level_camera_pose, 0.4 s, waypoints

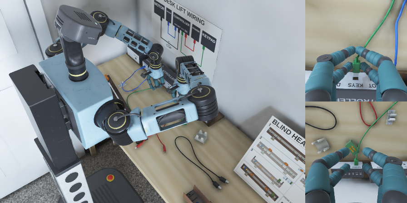R 131 991 954, 0 100 0, -60 0 80, 23, tips 19 -20 131, 19 20 131, -19 20 131, -19 -20 131. L 12 1096 1169, -1 100 -2, -62 1 79, 0, tips 19 5 130, 19 -8 130, -19 -14 131, -19 15 131. Base. Camera 1142, 0 72 69, 100 0 0
R533748489500600500440500580023t500500500i500500500m500500500r500500500 L503774542499600498438501579000t500500500i500500500m500500500r500500500 B500500500

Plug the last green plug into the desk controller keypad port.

Rr500499500 L506774544499600496438502578000t500498500i500503499m500505499r500496499
